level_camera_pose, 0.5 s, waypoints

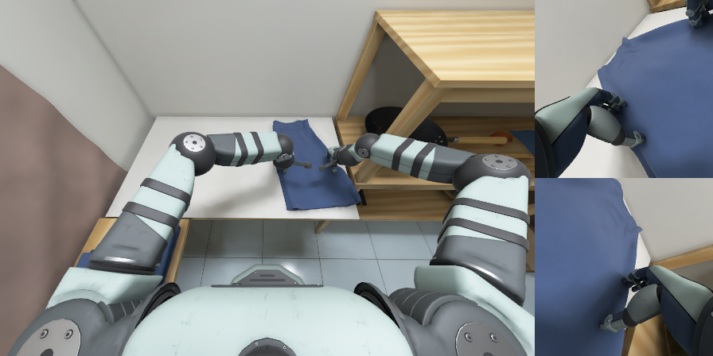R 271 605 460, 17 98 3, -5 -2 100, 70, tips 12 -2 104, 18 81 105, 3 81 105, -11 81 102. L 70 601 449, 8 100 3, 3 2 -100, 56, tips 13 -8 106, 17 -75 107, 3 -78 105, -10 -77 102. Base. Head 0 57. Camera 626, 0 84 54, 100 0 0
R568651365517598503495498600070t500500500i500500500m500500500r500500500 L518650362508600503503502400056t500500500i500500500m500500500r500500500 B500500500 E500500

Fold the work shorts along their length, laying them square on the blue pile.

R568654365517598503495498600070t500501500m500499500 L518653362508600501503501400060t500503499i500498499m500501500r500505500 E501500
